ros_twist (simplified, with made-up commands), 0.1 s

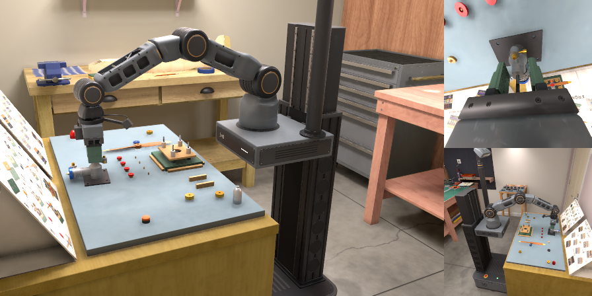R 657 73 89, 0 0 -100, 11 99 0, 37. Base. Camera 852 1285 550, -42 -84 -34, -90 44 2

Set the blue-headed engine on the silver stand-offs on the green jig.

twist: {linear: {x: 0.000, y: 0.000, z: 0.000}, angular: {x: 0.00, y: 0.00, z: 0.00}}
gripper: {position: 0.037}
cmd_vel: {linear: {x: 0.000, y: 0.000}, angular: {z: 0.00}}
